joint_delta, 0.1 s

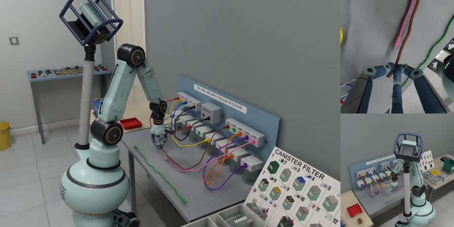R joints -15 9 137 -6 24 -157, 284 82 71, 0 0 -100, -100 4 0, 0, tips 0 -14 146, 3 2 147, -6 3 143. Torso joints 215. Base. Camera -397 -1257 871, 46 81 -37, 87 -49 0

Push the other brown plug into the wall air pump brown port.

R511473476521548534516t500520489i475485478m519489486 B500500500
